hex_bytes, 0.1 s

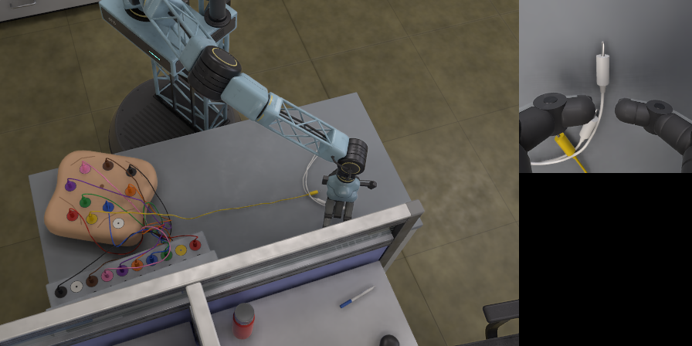R 359 1781 858, -1 100 -8, -12 -8 -99, 16, tips 0 -21 158, 30 125 157, 0 19 160, -30 122 159. Base. Camera 1811, 5 88 48, 100 -6 0

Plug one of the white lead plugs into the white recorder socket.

800800800800800800E3C800800800800800800800800800800800800800800800
